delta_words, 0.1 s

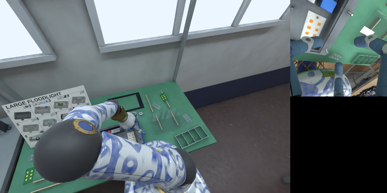R -59 674 328, 34 93 11, 89 -36 28, 62, tips 0 -39 141, 34 19 141, -34 20 141. Base. Camera 1604, 0 77 64, 100 0 0

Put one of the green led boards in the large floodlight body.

R right 33 up 2 away 50 cw 1 tipright 2 close 1t500500500i500500500m500500500 B500500500
